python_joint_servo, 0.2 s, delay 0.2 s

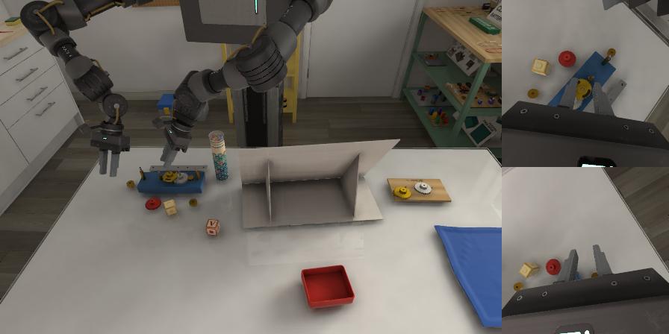R joints 78 45 -119 109 -36 -48 -37, 537 -311 121, 54 -5 -84, -9 -100 0, 29. L joints 73 -10 -117 88 -39 -40 -52, 438 -164 111, 37 -41 -83, -74 -67 0, 29. Torso joints 826. Base. Camera 1126 356 758, -72 -24 -65, -27 96 -5
right.servo_j([1.365, 0.787, -2.080, 1.896, -0.630, -0.832, -0.638])
right.gripper.move(0.029)
left.servo_j([1.273, -0.183, -2.041, 1.543, -0.674, -0.706, -0.905])
left.gripper.move(0.029)
torso.move(0.826)
base.move(0.000, 0.000, 0.000)

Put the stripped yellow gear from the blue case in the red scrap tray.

right.servo_j([1.349, 0.802, -2.075, 1.871, -0.635, -0.840, -0.611])
left.servo_j([1.263, -0.180, -2.061, 1.528, -0.637, -0.697, -0.942])
